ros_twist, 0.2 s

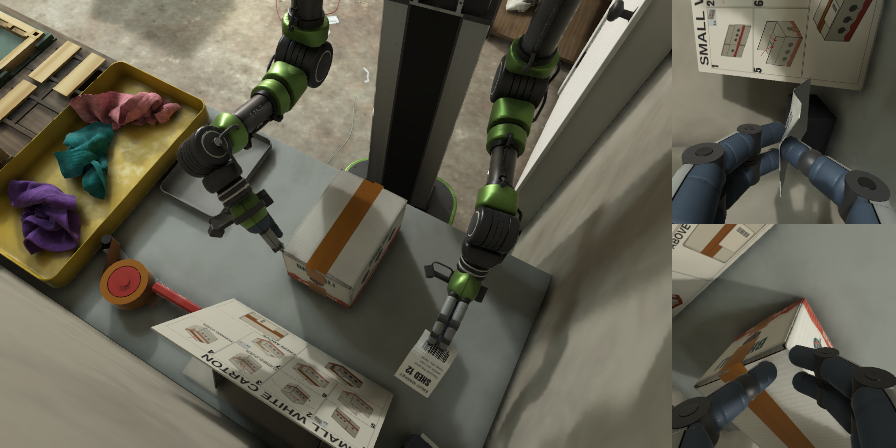R 525 -146 192, -2 33 -94, -61 -75 -25, 10, tips 0 -14 145, 12 12 146, -12 13 147. L 593 221 154, 96 -13 -24, -24 6 -97, 0, tips 0 5 144, 12 -7 147, -12 -7 146. Base. Camera 838 112 1062, -40 -16 -90, -36 93 -1

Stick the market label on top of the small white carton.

right_twist: {linear: {x: -0.136, y: 0.198, z: 0.097}, angular: {x: 0.13, y: -0.54, z: 0.86}}
right_gripper: {position: 0.010}
right_thumb: {thumb_x: 0.000, thumb_y: 0.000, thumb_z: 0.000}
right_index: {index_x: 0.000, index_y: 0.000, index_z: 0.000}
right_middle: {middle_x: 0.000, middle_y: 0.000, middle_z: 0.000}
left_twist: {linear: {x: -0.169, y: -0.189, z: 0.104}, angular: {x: 0.10, y: 0.21, z: 0.18}}
left_gripper: {position: 0.000}
left_thumb: {thumb_x: 0.000, thumb_y: 0.000, thumb_z: 0.000}
left_index: {index_x: 0.000, index_y: 0.000, index_z: 0.000}
left_middle: {middle_x: 0.000, middle_y: 0.000, middle_z: 0.000}
cmd_vel: {linear: {x: 0.000, y: 0.000}, angular: {z: 0.00}}
